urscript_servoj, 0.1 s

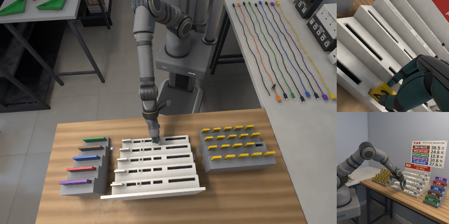R joints 31 41 38 100 -29 7 -2, 593 53 873, 10 5 -99, 93 35 11, 10, tips 13 23 104, 13 54 106, 5 37 58. Torso joints 524. Base. Camera 822 185 1625, -43 -14 -89, -29 96 -1
servoj([0.5415, 0.7136, 0.6596, 1.7472, -0.5057, 0.1184, -0.0298])
rq_move(224)
set_thumb([0.013, 0.023, 0.104])
set_index([0.013, 0.054, 0.106])
set_middle([0.005, 0.037, 0.058])
set_torso([0.524])
set_base([0.000, 0.000, 0.0000])

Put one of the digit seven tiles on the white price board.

servoj([0.5580, 0.6971, 0.6826, 1.7473, -0.4994, 0.1400, -0.0327])
rq_move(226)
set_thumb([0.012, 0.024, 0.104])
set_index([0.013, 0.055, 0.106])
set_middle([0.005, 0.037, 0.061])
